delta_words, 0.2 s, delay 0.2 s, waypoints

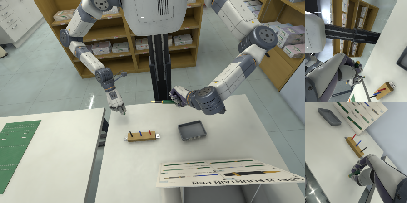R -253 687 529, 1 100 0, 42 -1 -91, 5, tips 15 37 125, 24 57 126, 6 59 125, -10 43 56, -22 41 51. L 31 543 426, -63 78 6, -4 4 -100, 0, tips 36 -60 113, 21 -42 66, 5 -40 64, -10 -37 59, -22 -37 55. Base. Camera 755, -9 76 64, 99 11 0

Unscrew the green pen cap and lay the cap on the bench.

R down 17 tipaway 0 close 5t504519493i497489495m500493497r500499500l501500500 L right 0t495482487i499501499m500500500r500500500l500500500 B500500500
